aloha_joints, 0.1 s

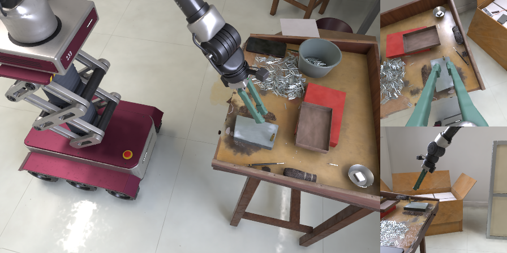R joints 3 57 -10 78 28 13 -24, 794 -122 136, 53 -9 -84, -15 -99 1, 16. Torso joints 173. Camera 716 -628 836, -14 51 -85, 97 23 -2
[0.060, 1.002, -0.169, 1.355, 0.497, 0.230, -0.412, 0.17, 0.173]

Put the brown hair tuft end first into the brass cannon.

done
